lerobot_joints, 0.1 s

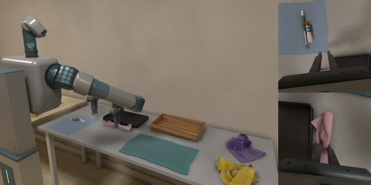R joints 57 37 -79 99 -119 84 -25, 578 -193 817, 3 0 -100, -100 7 -3, 23. L joints 82 19 -106 92 -99 72 -12, 595 53 874, 0 0 -100, 100 4 0, 25. Torso joints 796. Base. Camera -642 -1046 1532, 85 45 -28, 47 -88 1
{"right_j1.pos": 57.1, "right_j2.pos": 37.0, "right_j3.pos": -78.7, "right_j4.pos": 99.5, "right_j5.pos": -118.8, "right_j6.pos": 84.0, "right_j7.pos": -25.0, "right_grip.pos": 18, "left_j1.pos": 82.3, "left_j2.pos": 19.4, "left_j3.pos": -106.4, "left_j4.pos": 92.3, "left_j5.pos": -98.6, "left_j6.pos": 71.7, "left_j7.pos": -12.1, "left_grip.pos": 20, "t1.pos": 796.3, "forward.pos": 0.0, "left.pos": 0.0, "turn_left.pos": 0.0}

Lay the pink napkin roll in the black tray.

{"right_j1.pos": 57.1, "right_j2.pos": 37.0, "right_j3.pos": -78.7, "right_j4.pos": 99.4, "right_j5.pos": -118.8, "right_j6.pos": 84.0, "right_j7.pos": -25.0, "right_grip.pos": 16, "left_j1.pos": 82.3, "left_j2.pos": 19.4, "left_j3.pos": -106.4, "left_j4.pos": 92.3, "left_j5.pos": -98.6, "left_j6.pos": 71.7, "left_j7.pos": -12.1, "left_grip.pos": 20, "t1.pos": 796.3, "forward.pos": -0.1, "left.pos": -0.2, "turn_left.pos": 0.0}
